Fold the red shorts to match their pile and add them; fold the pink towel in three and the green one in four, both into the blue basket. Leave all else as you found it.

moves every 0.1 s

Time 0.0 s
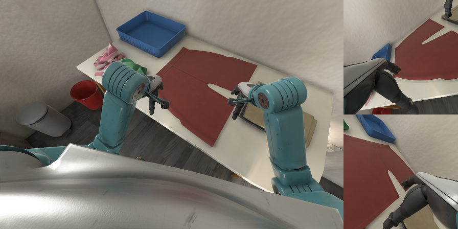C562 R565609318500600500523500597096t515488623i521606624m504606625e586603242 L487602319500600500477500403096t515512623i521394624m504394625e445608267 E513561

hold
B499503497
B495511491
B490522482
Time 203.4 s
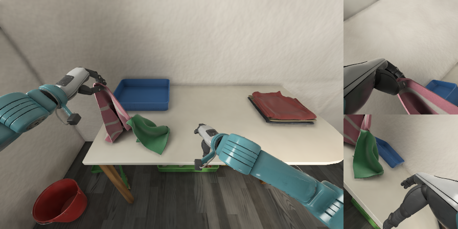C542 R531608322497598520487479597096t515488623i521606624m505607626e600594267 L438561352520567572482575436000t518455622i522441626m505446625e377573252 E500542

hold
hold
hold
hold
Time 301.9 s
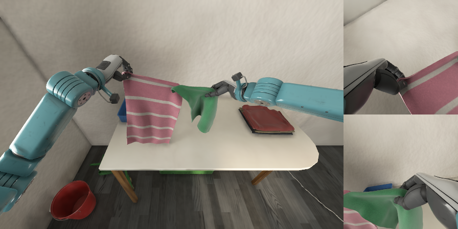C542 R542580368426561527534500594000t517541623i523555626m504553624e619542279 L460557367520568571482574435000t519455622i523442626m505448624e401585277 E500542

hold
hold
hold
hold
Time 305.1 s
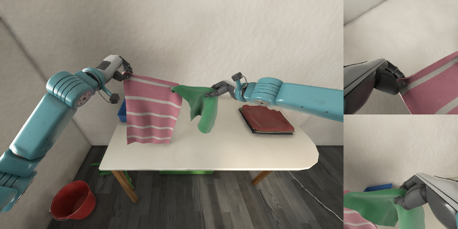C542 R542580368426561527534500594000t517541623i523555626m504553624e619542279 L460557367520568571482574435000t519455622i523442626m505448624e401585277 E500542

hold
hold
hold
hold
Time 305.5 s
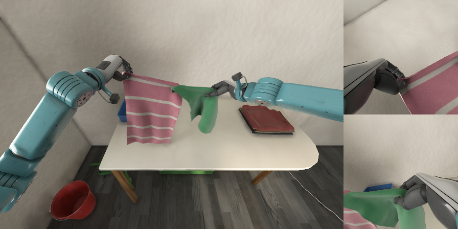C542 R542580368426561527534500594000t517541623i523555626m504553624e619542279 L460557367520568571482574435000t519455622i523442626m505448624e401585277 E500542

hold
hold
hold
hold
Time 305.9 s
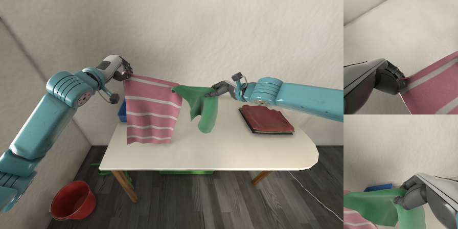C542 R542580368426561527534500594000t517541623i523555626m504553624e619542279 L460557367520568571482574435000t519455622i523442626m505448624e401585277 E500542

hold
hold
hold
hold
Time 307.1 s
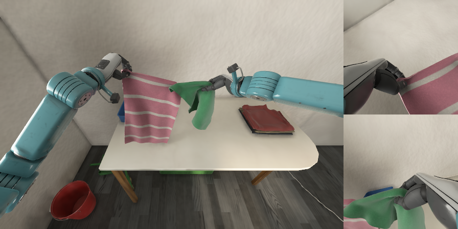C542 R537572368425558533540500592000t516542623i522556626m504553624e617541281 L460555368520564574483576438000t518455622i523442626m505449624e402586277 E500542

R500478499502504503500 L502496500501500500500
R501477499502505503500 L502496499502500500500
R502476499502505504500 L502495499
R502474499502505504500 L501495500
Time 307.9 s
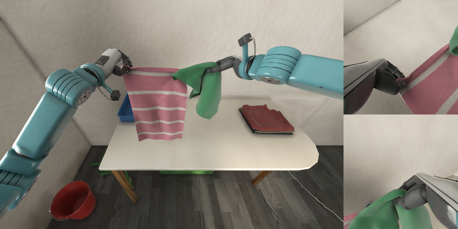C542 R539553368425550543550500587000t516542623i522556626m504553624e618536279 L461551368521562576483579440000t518455622i522442626m505449624e403585278 E500542

R501499500
hold
hold
R500500500
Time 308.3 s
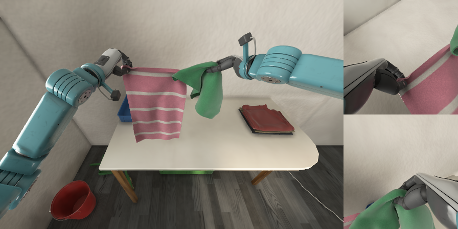C542 R539553368425550543550500587000t516542623i522556626m504553624e618535279 L461551368521562576483579440000t518455622i522442626m505449624e403585278 E500542

R500500500500501500500
hold
hold
hold
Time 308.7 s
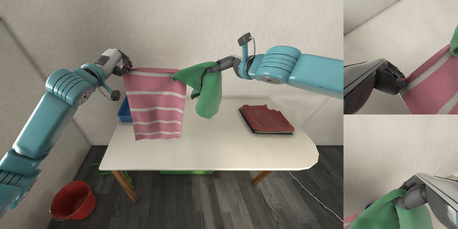C542 R539553368426550544551500586000t516542623i522556626m504553624e618536279 L461551368521562576483579440000t518455622i522442626m505449624e403585278 E500542

hold
hold
hold
hold
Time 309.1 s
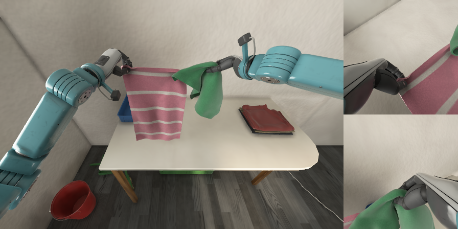C542 R539553368425550544551500586000t516542623i522556626m504553624e618536279 L461551368521562576483579440000t518455622i522442626m505449624e403585278 E500542

hold
hold
hold
hold
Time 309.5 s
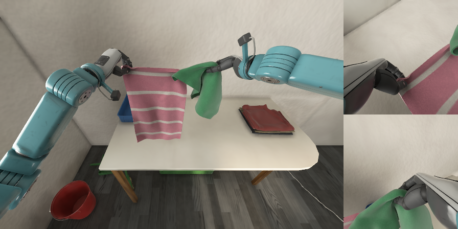C542 R539553368425550544551500586000t516542623i522556626m504553624e618536279 L461551368521562576483579440000t518455622i522442626m505449624e403585278 E500542

hold
hold
hold
hold
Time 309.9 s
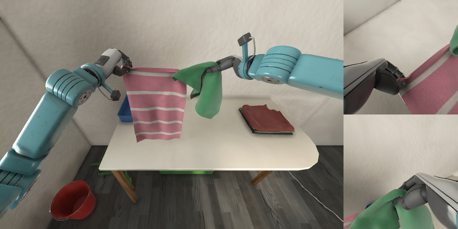C542 R539553368426550544551500586000t516542623i522556626m504553624e618536279 L461551368521562576483579440000t518455622i523442626m505449624e403585278 E500542

hold
hold
hold
hold
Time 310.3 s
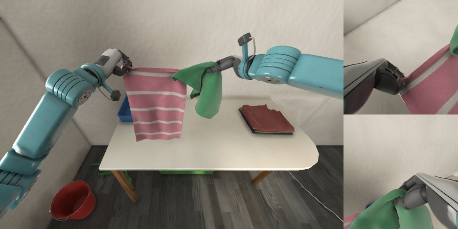C542 R539553368426550544551500586000t516542623i522556626m504553624e618536279 L461551368521562576483579440000t518455622i523442626m505449624e403585278 E500542

hold
hold
hold
hold
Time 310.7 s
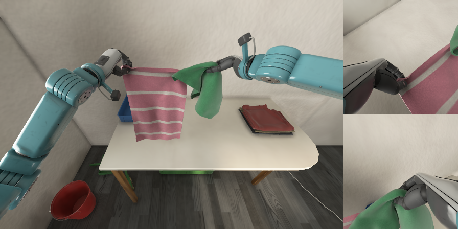C542 R539553368426550544551500586000t516542623i522556626m504553624e618536279 L461551368521562576483579440000t518455622i523442626m505449624e403585278 E500542

hold
hold
hold
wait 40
B501499500
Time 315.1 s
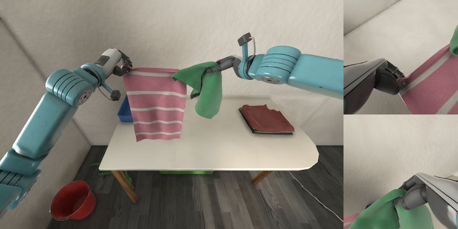C542 R539553368426550544551500586000t516542623i522556626m504553624e618536279 L461551368521562576483579440000t518455622i523441626m505449624e403585278 E500542

B506493500
B514485500
B522476500
B529468500
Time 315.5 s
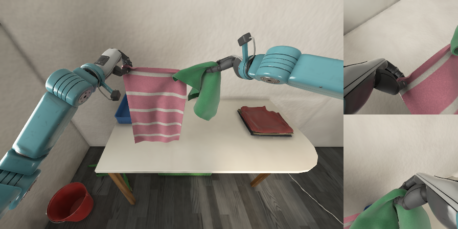C542 R539553368426550544551500586000t516542623i522556626m504553624e619536280 L461551368521562576483579441000t518455622i523441626m505449624e404585279 E500542

B534462500
B538458500
B541454500
B543453501
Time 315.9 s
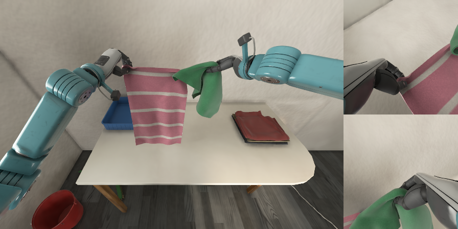C542 R539553368426550544551500586000t516542623i522556626m504553624e618536279 L461551368521562576483579440000t518455622i523441626m505449624e403585279 E500542

B543453501
B540455500
B537459500
B532464500
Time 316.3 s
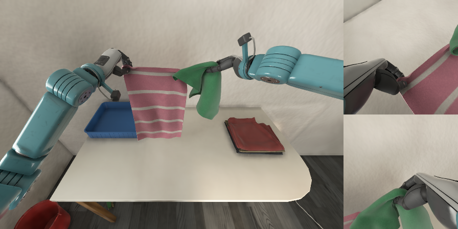C542 R539553368425550544551500586000t516542623i522556626m504553624e618535279 L461551368521562576483578440000t518455622i523441626m505449624e403585278 E500542

B526471500
B519479500
B512487500
hold
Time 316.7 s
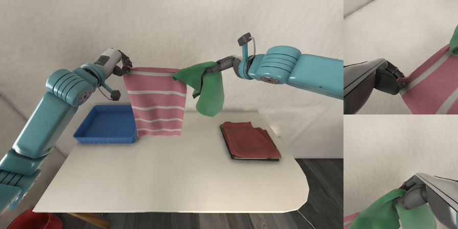C543 R539553368425550544551500586000t516542623i522556626m504553624e617535279 L460552368520562576483578440000t518455622i523441626m505449624e402585278 E500542

hold
B500500500
hold
hold
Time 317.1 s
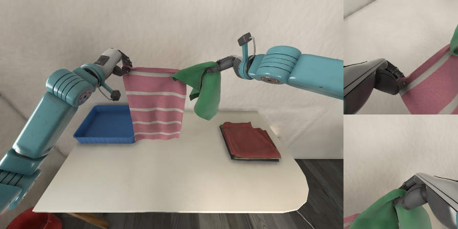C542 R539553368426550544551500586000t516542623i522556626m504553624e618536279 L461551368521562576483579440000t518455622i523441626m505449624e403585279 E500542

hold
hold
hold
hold
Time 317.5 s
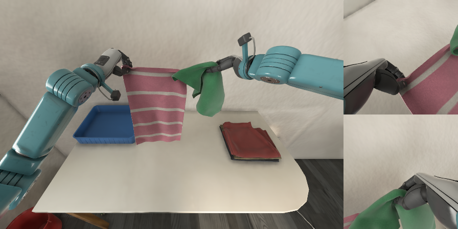C542 R539553368426550544551500586000t516542623i522556626m504553624e618536279 L461551368521562576483579440000t518455622i523441626m505449624e403585279 E500542

hold
hold
hold
hold
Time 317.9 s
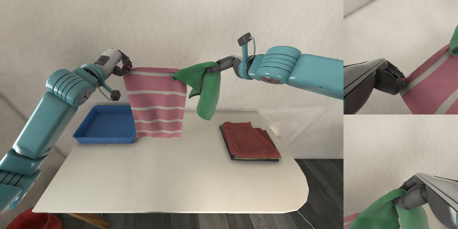C542 R539553368426550544551500586000t516542623i522556626m504553624e618536279 L461551368521562576483579440000t518455622i523441626m505449624e403585278 E500542

hold
hold
hold
hold
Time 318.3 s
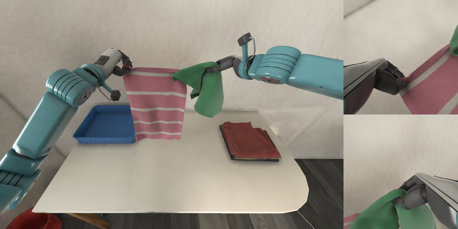C542 R539553368426550544551500586000t516542623i522556626m504553624e618536279 L461551368521562576483579440000t518455622i523441626m505449624e403585278 E500542

hold
hold
R500500501505498495500 L500500502
R500499503510496490500 L500500503501499500500
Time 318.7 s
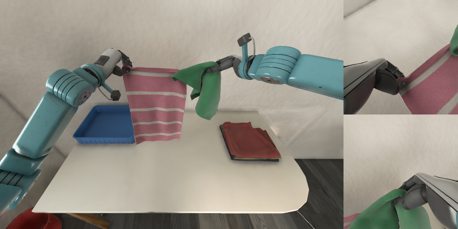C542 R539553368426551544550497587000t516542623i522556626m504553624e618536279 L461551368521562576483578440000t518455622i523441626m505449624e403585279 E500542

R500500505512495488500 L501500505
R500500505512495488500 L501500506
R500500506513495488500 L501500507501499499500
R500499507513494488500 L500501508
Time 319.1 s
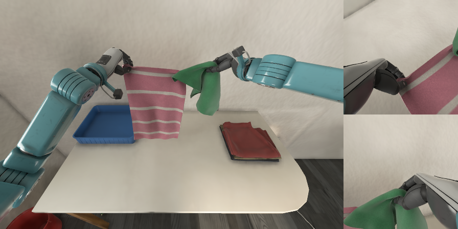C542 R539553370433556549541473587000t517542623i522556626m504553624e618537279 L461552371520561577484579441000t518455622i523441626m505449624e405586279 E500542

R501500508512495488500 L500502509501499500500
R501500509512495489500 L501501509501499500500
R500500510512495489500 L501501510
R500500511513495488500 L501501511501499500500
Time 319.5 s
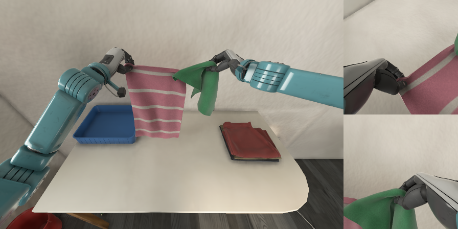C542 R540553374439558554527452583000t517542623i522556626m504553624e617540280 L461552375519560578486580442000t518455622i523441626m505449624e407586281 E500542

R500500511513495488500e497502503 L501502512
R501501511512495488500e497503503 L500502512501499500500
R501500512512495488500e496507504 L500502512501499499500
R500501513513495488500e496510504 L501502513
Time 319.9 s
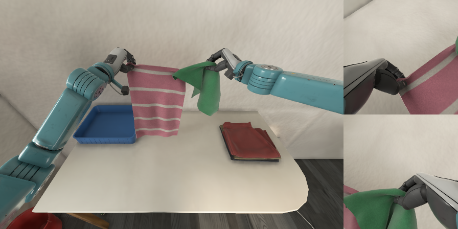C542 R540554380445558560511434574000t517542623i522556626m504553624e616542282 L461554380519559579487581443000t518455622i523441626m505449624e410586283 E500542

R500500513513495489500 L501501514501499500500t502469482
R500501513512495489500 L501502514501499500500
R501501513512495488500 L501502514
R501501514512495488500 L501502515502499500500
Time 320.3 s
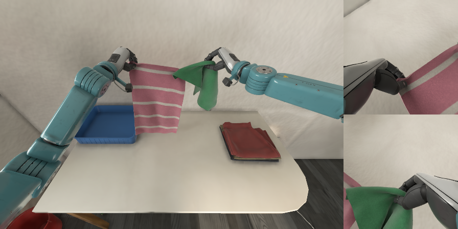C542 R540554386450556566493421561000t517542623i522556626m504552624e613546284 L462554386518558579487581443000t518455622i523441626m505449624e413585285 E500542

R501502516509498492500 L501503517
R501503519505501497500 L501504520502500499500
R501503524503503499500 L500504524503500499500
R501503527503504499500 L501504527
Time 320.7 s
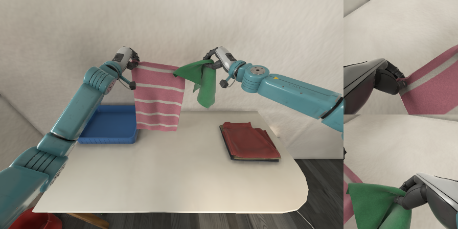C542 R541555394454553571487417554000t518542623i522556626m504552624e608552288 L462556395518555581488583446000t518454622i523441626m505449624e417584288 E500542

R501505528503503499500 L501505528502500500500
R501506528503503499500 L502506528503500499500
R501507526503504498500 L502507526503500499500
R500507523503504498500 L501507523503500499500
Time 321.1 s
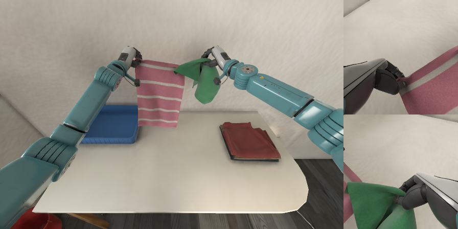C542 R541558406459551575487415551000t517542623i522556626m504552624e597558294 L463558406519553583489585449000t518454622i523441626m505449624e424580293 E500542

R500507517503503499500 L500507517
R500509510503503499500 L500509510502500500500
R501511502501503498500 L500510502501500500500
R500512495499502498500 L501513495498500500500
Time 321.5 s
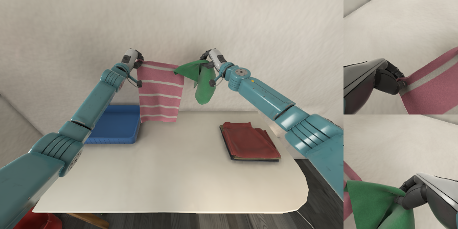C542 R542562411463550578488414549000t517542623i522556626m504552624e590564296 L463562411519551584489586451000t518454622i523441626m505449624e427579294 E500542

R500514488498502499500 L500514488497499501500
R500518483497502499500e521497492 L499518483497499501500
R500521480497501498500e522496491 L499520481497500501500
R500521479497501498500e520499490 L500522480497500501500
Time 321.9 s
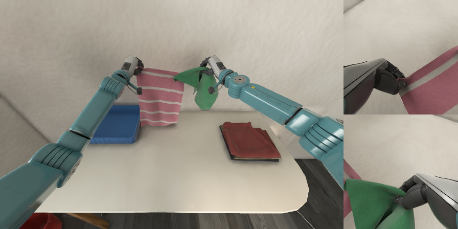C542 R542569405466554577487416553000t517542623i522556626m504552624e597563292 L463569405518554582488584447000t518454622i523441626m505449624e425585289 E500542

R500522477496501498500 L500522477496500501500
R500525475495501498500 L500525475494500501500
R500527472494501497500 L500526472494500501500
R499530469494501497500 L500529469494500501500e488518476
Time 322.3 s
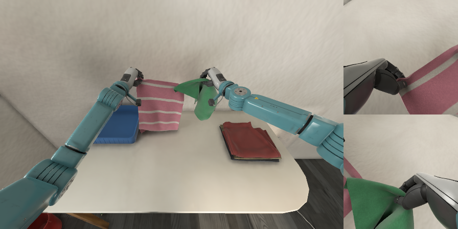C542 R542579394470560574486420558000t517542623i522556626m504552624e605564287 L463579394517560578487580441000t518455622i523441626m505449624e421593281 E500542

R500530467494501497500 L500531467494500501500e487518474
R500531465494501498500 L500532466494500501500
R500532465494501497500e514505486 L500532465494500501500
R499532465495502497500e511505487 L500531465494500501500
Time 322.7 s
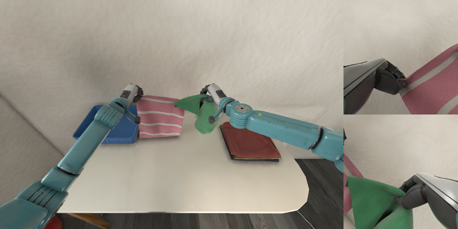C542 R542593379473567570484426565000t517542623i522556626m504552624e611566281 L463593380516567572486574434000t518455622i523441626m505449624e416601270 E500542

R499532466494502497500 L500532466494500502500
R499532466494501497500 L500533466494500502500
R499532466494501496500 L501533466493500501500
R499534465494502496500 L500533466493500501500
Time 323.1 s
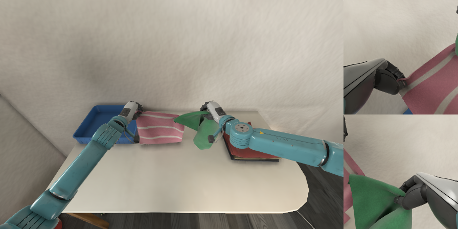C542 R541607364478573564482432571000t517542623i522556626m504552624e615570276 L463607365514573566485568428000t518455622i523441626m505449624e414608257 E500542

R499534465494502496500e504509490 L500533466493500502500
R500534465494502496500e503508491 L500534465493500502500
R500534465494502496500 L500534465494500501500
R499534465494502496500 L500534466494500501500
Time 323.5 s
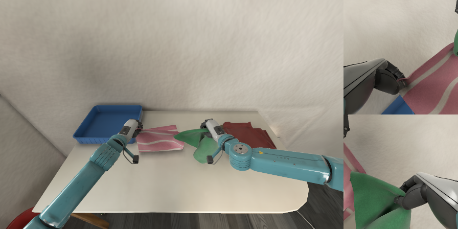C542 R541621349485580559481439577000t517542623i522556626m504552624e616574271 L463621350513580559483561422000t518455622i523441626m505449624e412611243 E500542

R499534465493501497500 L500534466493500501500
R499535466493500498500 L500535465493500502500
R500536466493500498500e500511491 L500535465493500502500
R500536465493500498500e499511492 L501535465493500501500
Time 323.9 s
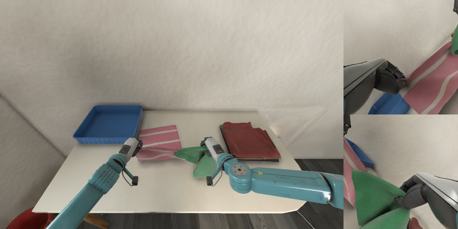C542 R541636334488585551480448583000t517542623i522556626m504552624e616580267 L463636335511585551482552417000t518455622i523441626m505449624e413613229 E500542

R499535465492500498500e498512491 L500535466492500501500
R499534466492500498500e497512490 L500535467492500502500
R500532469493500498500e497511491 L500532469493500502500
R500528471493500498500e497510492 L501529471493500501500m500510494
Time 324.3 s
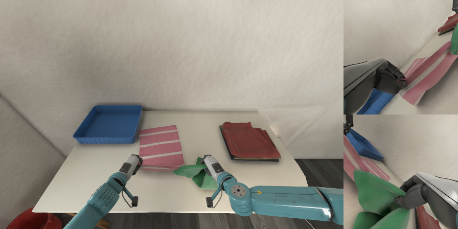C542 R541651320490590542479457588000t517542623i522556626m504552624e615585263 L463651320509590542481543412000t518455622i523442626m505448624e414612218 E500542

R500524473494499499500e498509493 L500527474493500501500
R500522475495500499500e498508493 L500525476494500501500
R500520478495500499500 L500523477495500501500
R500519478495500498500 L500521478495500501500
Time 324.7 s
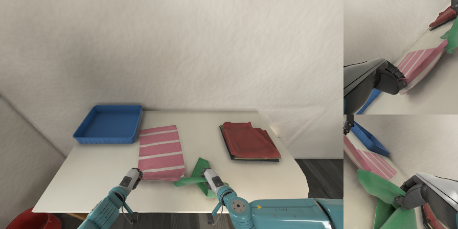C542 R541661309492594534478465591000t517542623i522556626m504552624e614588260 L463661309508594534481535408000t518455622i523442626m506448624e415611211 E500542

R499517480495500499500 L500520479495500501500
R499515481495500499500 L500519481495500501500
R500512483495500499500 L500517483495500501500
R500510485495500499500 L500514485496500501500
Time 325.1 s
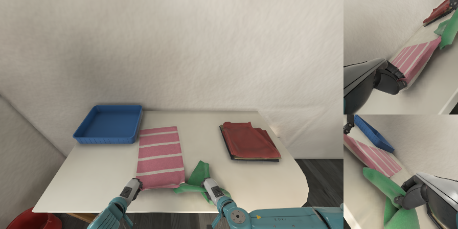C542 R541667300493596528477472593000t517542623i522556626m504552624e613591257 L463669301506596528480528406000t518455622i523442626m506448624e416610206 E500542

R500506491 L500509490497500501500e498498498
hold
hold
R500500500
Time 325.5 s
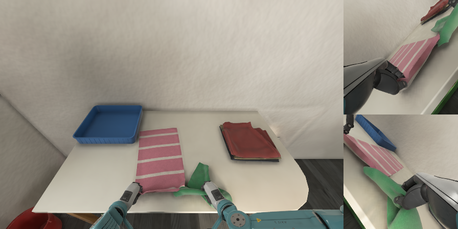C542 R541669298494597525477474594000t517542623i522556626m504552624e613592256 L463672298506597525480526405000t518455622i523442626m506448624e416610206 E500542

hold
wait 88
R500500501 L500500501 B499500500
R500500502 L500500503 B498500500
R500500504 L500500505 B496500500
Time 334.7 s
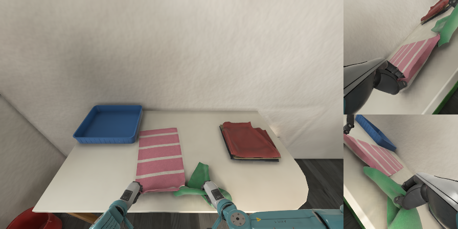C542 R541669299494597525477474594000t517542623i522556626m504552624e613592257 L463672299506597525480526405000t518455622i523442626m506448624e416610207 E500542

R500500506 L500500506 B494500500
R500500508 L500500507 B492500500
R500500509e498498507 L500500509 B491500500
R500500511e498497508 L500500511 B490500500
